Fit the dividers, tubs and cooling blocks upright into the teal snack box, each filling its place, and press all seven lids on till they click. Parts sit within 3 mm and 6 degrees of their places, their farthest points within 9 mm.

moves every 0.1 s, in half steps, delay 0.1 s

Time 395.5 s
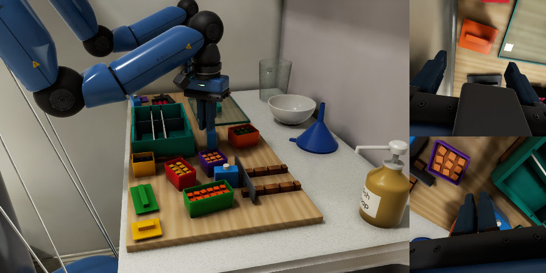C526 R505585431500600500407500537009e434549402 L488586551500600500519500402094e419545514

R569512408500434500500
R560512420498442498500
R547508437498454498500
R530504462500470498500
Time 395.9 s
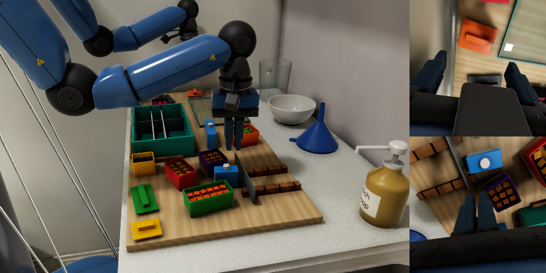C526 R519587412499600500400499491009e442546397 L488586550500600500519500402094e419545514

R513502483500486498500
hold
R500498500
hold
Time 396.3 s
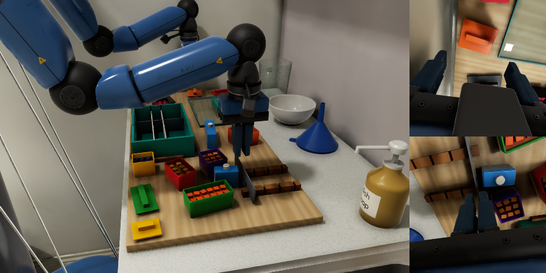C526 R522588408500600500402500482009e445545395 L488586551500600500519500402094e419545514

R500500500500498500500
hold
hold
R500504500
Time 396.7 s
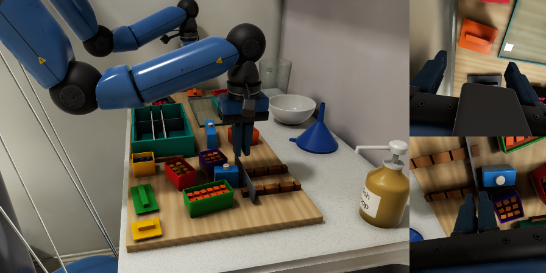C526 R522588408500600500402500481009e445545395 L488586551500600500519500402094e419545514

R500512500500502500500
R500524500
R500534500
R500536500
